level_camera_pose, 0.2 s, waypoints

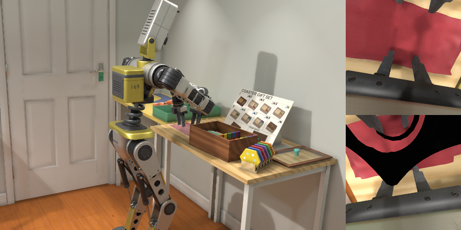R 75 639 2283, 18 98 10, 51 0 -86, 40. L 159 659 2335, -18 98 -11, -51 0 86, 40. Base. Camera 686, 1 25 97, 100 -4 0
R519660821518598510551500414040 L540665834482598489449500586040 B500500500

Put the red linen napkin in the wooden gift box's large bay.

R519662821 L540668834482598489449500586040
